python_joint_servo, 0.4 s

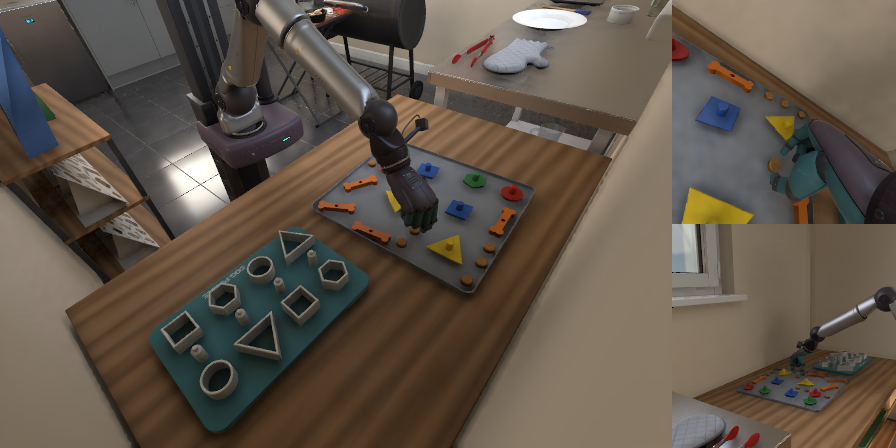R joints -6 41 1 79 -13 25 19, 706 72 37, 0 0 -100, 100 -4 0, 18, tips 15 24 124, 15 69 125, 6 43 74, -10 40 66, -22 39 60. Torso joints 536. Base. Camera 1000 -356 564, -56 41 -72, 64 77 -7
arm.servo_j([-0.103, 0.711, 0.014, 1.370, -0.230, 0.431, 0.331])
arm.gripper.move(0.018)
arm.move_thumb(0.015, 0.024, 0.124)
arm.move_index(0.015, 0.069, 0.125)
arm.move_middle(0.006, 0.043, 0.074)
arm.move_ring(-0.010, 0.040, 0.066)
arm.move_little(-0.022, 0.039, 0.060)
torso.move(0.536)
base.move(0.000, 0.000, 0.000)

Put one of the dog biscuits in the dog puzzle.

arm.servo_j([-0.106, 0.723, 0.009, 1.378, -0.232, 0.411, 0.337])
arm.move_thumb(0.015, 0.023, 0.124)
arm.move_middle(0.007, 0.044, 0.074)
arm.move_ring(-0.009, 0.040, 0.066)
arm.move_little(-0.021, 0.039, 0.060)
